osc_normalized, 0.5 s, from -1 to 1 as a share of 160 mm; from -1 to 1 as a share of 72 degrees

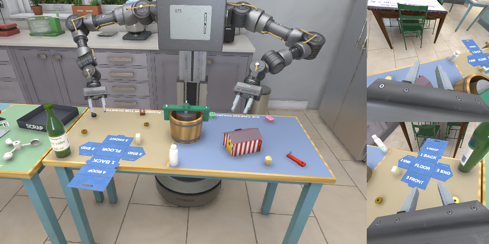R 466 -422 128, 68 35 -65, 50 -86 6, 48. L 563 253 230, 74 -35 -57, -43 -90 0, 41. Base. Camera 1457 124 702, -85 -10 -52, -12 99 1

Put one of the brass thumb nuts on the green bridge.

[0.012, -0.480, -0.348, 0.061, -0.044, -0.178, 0.12, 0.000, 0.000, 0.000, 0.000, 0.000, 0.000, 0.26, 0.000, 0.000, 0.000]
